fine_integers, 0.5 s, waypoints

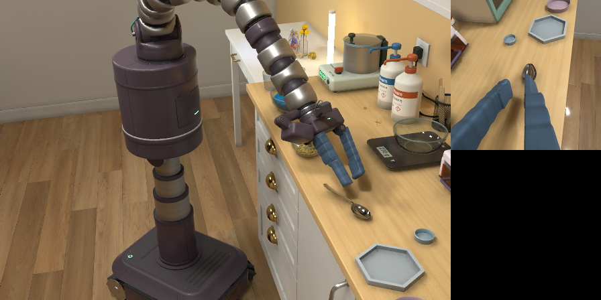R 818 -212 70, 70 -27 -66, -37 -93 -2, 28. Camera 1255 -1300 831, -52 69 -50, 82 57 -5
81760,-21203,6973,26913,-5354,12189,2801

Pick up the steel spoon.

83340,-22046,7126,23175,-19041,13379,2800
